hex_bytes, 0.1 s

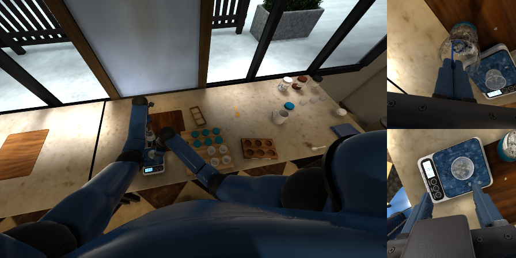R -214 764 328, -42 91 0, -1 0 100, 66. L -313 750 500, -19 98 1, 78 15 -61, 6. Base. Head -10 57. Camera 922, 0 84 54, 100 0 0

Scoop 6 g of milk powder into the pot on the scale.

8008008008008008004BF80D80E8677E9807800FFF800800800800800
